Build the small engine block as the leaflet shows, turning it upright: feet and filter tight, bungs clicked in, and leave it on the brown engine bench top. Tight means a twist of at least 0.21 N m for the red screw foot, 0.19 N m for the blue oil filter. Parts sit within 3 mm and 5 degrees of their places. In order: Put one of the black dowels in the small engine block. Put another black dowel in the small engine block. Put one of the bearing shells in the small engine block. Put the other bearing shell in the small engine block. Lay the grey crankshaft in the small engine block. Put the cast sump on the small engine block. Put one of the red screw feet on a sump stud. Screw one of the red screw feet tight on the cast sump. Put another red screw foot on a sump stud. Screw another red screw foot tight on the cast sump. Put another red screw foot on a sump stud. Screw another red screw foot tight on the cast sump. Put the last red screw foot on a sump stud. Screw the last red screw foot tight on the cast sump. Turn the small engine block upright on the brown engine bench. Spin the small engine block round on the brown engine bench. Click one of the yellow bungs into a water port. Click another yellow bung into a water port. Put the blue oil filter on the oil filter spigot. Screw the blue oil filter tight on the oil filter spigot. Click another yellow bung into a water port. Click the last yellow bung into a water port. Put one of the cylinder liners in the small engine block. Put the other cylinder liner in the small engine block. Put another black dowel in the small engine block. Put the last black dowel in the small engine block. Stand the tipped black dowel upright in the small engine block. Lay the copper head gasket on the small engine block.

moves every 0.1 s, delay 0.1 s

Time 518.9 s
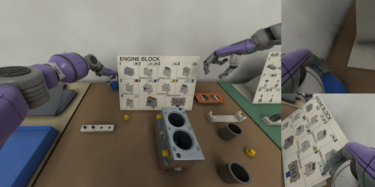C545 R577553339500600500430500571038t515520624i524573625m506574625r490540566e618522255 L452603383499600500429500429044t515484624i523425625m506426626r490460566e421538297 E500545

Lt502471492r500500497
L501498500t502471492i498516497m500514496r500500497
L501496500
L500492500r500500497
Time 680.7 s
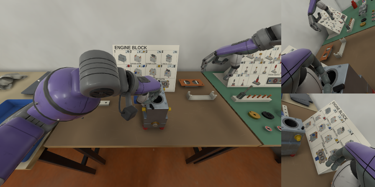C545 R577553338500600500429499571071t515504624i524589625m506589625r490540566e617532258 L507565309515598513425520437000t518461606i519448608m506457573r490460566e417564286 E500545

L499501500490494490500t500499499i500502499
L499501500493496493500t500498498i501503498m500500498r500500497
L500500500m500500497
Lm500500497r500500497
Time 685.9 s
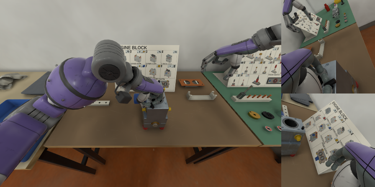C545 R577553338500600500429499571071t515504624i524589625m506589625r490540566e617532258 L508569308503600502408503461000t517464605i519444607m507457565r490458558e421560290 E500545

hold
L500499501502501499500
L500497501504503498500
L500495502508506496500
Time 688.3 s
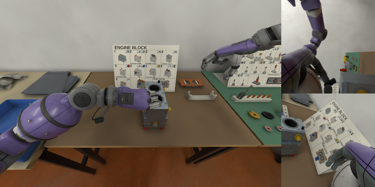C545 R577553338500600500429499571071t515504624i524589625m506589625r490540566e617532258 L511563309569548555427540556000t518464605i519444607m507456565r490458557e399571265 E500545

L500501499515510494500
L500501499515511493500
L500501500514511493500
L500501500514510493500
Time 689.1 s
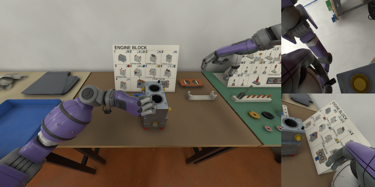C545 R577553338500600500429499571071t515504624i524589625m506589625r490540566e617532258 L511563308590511542456522587000t518464605i519444607m507456565r490458557e409584260 E500545

L500502500512509494500
L500501500509507496500
L500500499506504498500
L500500500503502499500
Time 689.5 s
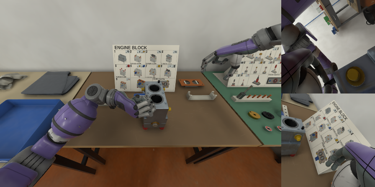C545 R577553338500600500429500571071t515504624i524589625m506589625r490540566e617532258 L511563307595496530470508595000t518464605i519444607m507456565r490458557e415586263 E500545

hold
L500500500
hold
hold
L500501500
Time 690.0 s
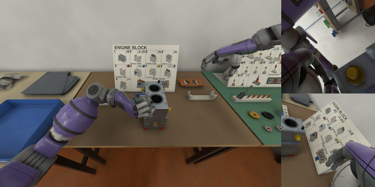C545 R577553338500600500429499571071t515504624i524589625m506589625r490540566e617532258 L511563307596495529471507596000t518464605i519444607m507456565r490458557e415586263 E500545

L500503501
L500503501
L500503500
L500503500
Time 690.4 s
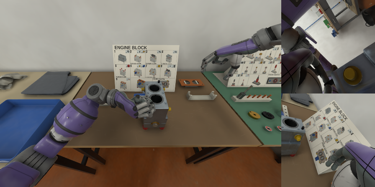C545 R577553338500600500429500571071t515504624i524589625m506589625r490540566e617532258 L511564307596495529471507596000t518464605i519444607m507456565r490458557e415587263 E500545

L500504500
L500504500
L500504500
hold
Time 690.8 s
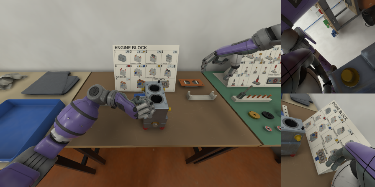C545 R577553338500600500429499571071t515504624i524589625m506589625r490540566e617532258 L511565307596495529471507596000t517464605i519444607m507456565r490458557e415587262 E500545

hold
hold
L500500500500500501500
L500499500499500503500
L500498500499500507500
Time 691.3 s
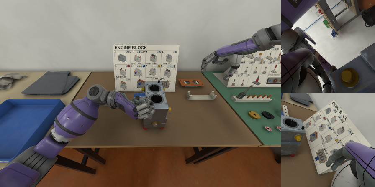C545 R577553338500600500429500571071t515504624i524589625m506589625r490540566e617532258 L511565307596497529471507596000t518464605i519444607m507456565r490458557e415587262 E500545

L499499500499500509500
L499499500499500507500
hold
hold
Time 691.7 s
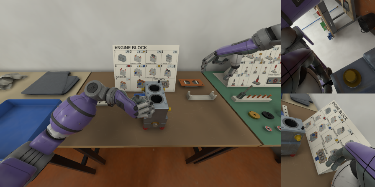C545 R577553338500600500429500571071t515504624i524589625m506589625r490540566e617532258 L510565307595506529471505595000t518464605i519444607m507456565r490458557e413584265 E500545

hold
L500501500
L500502500
L500502500e498499500
L500502500e498498500
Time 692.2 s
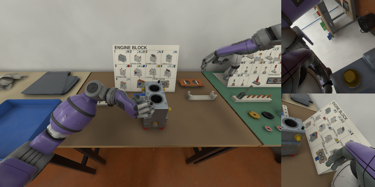C545 R577553338500600500429500571071t515504624i524589625m506589625r490540566e617532258 L510566307595506529471505595000t518464605i519444607m507456565r490458557e413584265 E500545

L500503500
L500503500
hold
hold
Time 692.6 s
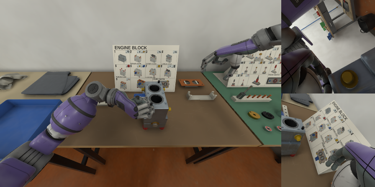C545 R577553338500600500429500571071t515504624i524589625m506589625r490540566e617532258 L510567307595506529471505595000t518464605i519444607m507456565r490458557e412584265 E500545

L500501500
hold
hold
hold
Lt500498500i500502500
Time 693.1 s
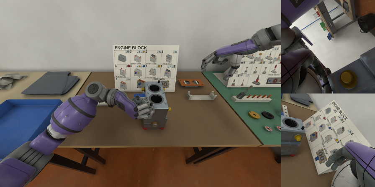C545 R577553338500600500429500571071t515504624i524589625m506589625r490540566e617532258 L510567307595506529471505595000t518464605i519444607m507456565r490458557e412584265 E500545

Lt500499500i500501500
Lt500501500i500499500
Lt500502499i500498499
Lt500503500i500497499
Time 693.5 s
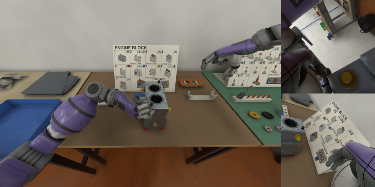C545 R577553338500600500429500571071t515504624i524589625m506589625r490540566e617532258 L510567307595506529471505595001t518465606i519443608m507456565r490458557e412584265 E500545

Lt500504501i499497500
Lt500504500i499494500m500501504r500501503
Lt500503500m500500506r500501505
Li499496500m500500506r500502506
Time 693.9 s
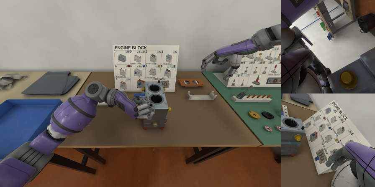C545 R577553338500600500429499571071t515504624i524589625m506589625r490540566e617532258 L510567307595506529471505595007t517470606i518438607m507456567r490458559e412584265 E500545

Li500498501m500500505r500501505
Lm500500504r500501504
hold
hold
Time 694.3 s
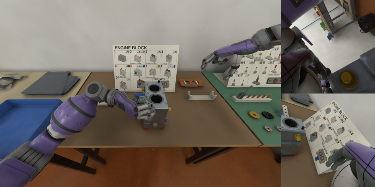C545 R577553338500600500429499571071t515504624i524589625m506589625r490540566e617532258 L510567307595506529471505595010t518471606i518435608m507456574r490460566e412584265 E500545

hold
L499496499
L497493499
L490488497
L482485495
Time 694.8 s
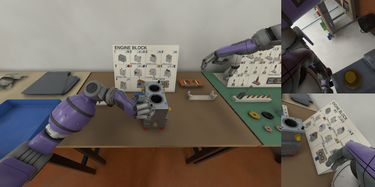C545 R577553338500600500429499571071t515504624i524589625m506589625r490540566e617532258 L509565306595506529471505595010t518471606i518435608m507456574r490460566e412583265 E500545

L473486494498498500500
L468490496495495501500e473490484
L470493500491492502500e472488482
L475495505488489503500
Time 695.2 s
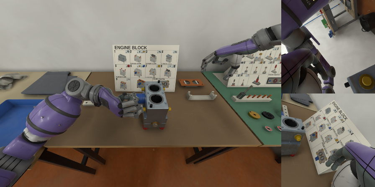C545 R577553338500600500429499571071t515504624i524589625m506589625r490540566e617532258 L498559305594509534466509593010t518471606i518435608m507456574r490460566e403580260 E500545

L477496508486488503500
L477497509486488503500
L478497508487487504500
L478497508487487504500
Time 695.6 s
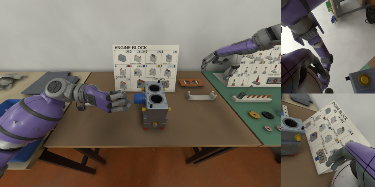C545 R577553338500600500429499571071t515504624i524589625m506589625r490540566e617532258 L487558309586522547449525582010t518471606i518435608m507456574r490460566e394574253 E500545

L478496508487487503500e480479486
L479497509487488503500e481477488
L478497509486488504500
L478497509486487504500
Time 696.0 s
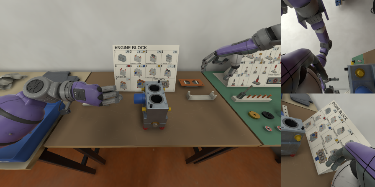C545 R577553338500600500429499571071t515504624i524589625m506589625r490540566e617532258 L478558313574537556433536565010t518471606i518435608m507456574r490460566e385566247 E500545

L478497509487487504500
L479497509487488504500
L479496509487488503500
L479496510487487503500
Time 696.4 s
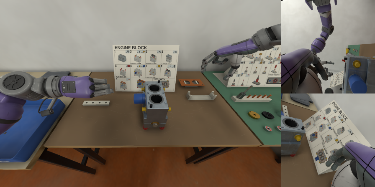C545 R577553338500600500429499571071t515504624i524589625m506589625r490540566e617532258 L467557317559554559420544540010t518471606i518435608m507456574r490460566e377553242 E500545

L478497510486487504500
L478497510487488504500
L478496510487487504500
L478497510487487504500
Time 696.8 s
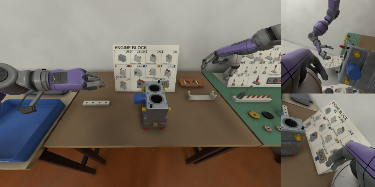C545 R577553338500600500429499571071t515504624i524589625m506589625r490540566e617532258 L458556321547567557413545519010t518471606i518435608m507456574r490460566e375544240 E500545

L478497510486487504500
L478497510486487504500
L478496511486487504500
L478497511487487504500
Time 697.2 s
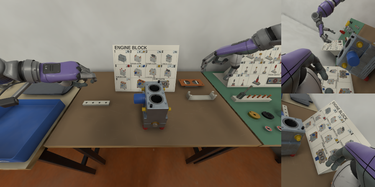C545 R577553338500600500429499571071t515504624i524589625m506589625r490540566e617532258 L447555325530582549409540489010t518471606i518435608m507456574r490460566e373537240 E500545

L478497511487487504500
L478497511487487504500
L479497511486488504500
L479498511486488504500
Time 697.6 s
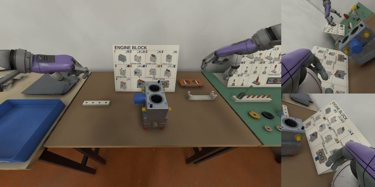C545 R577553338500600500429500571071t515504624i524589625m506589625r490540566e617532258 L437554330517592535411530466010t518471606i518435608m507456574r490460566e374538244 E500545

L478497511487487504500
L478498511487487504500
L479498511487488504500
L479498511487488504500
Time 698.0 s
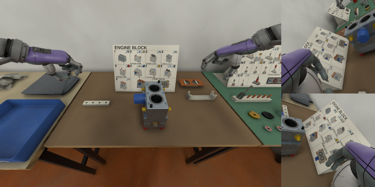C545 R577553338500600500429500571071t515504624i524589625m506589625r490540566e617532258 L427554334507598519418517445010t518471606i518435608m507456574r490460566e377539251 E500545

L479497511487487504500
L480498510488489504500
L485499508491492503500
L491498505495495502500
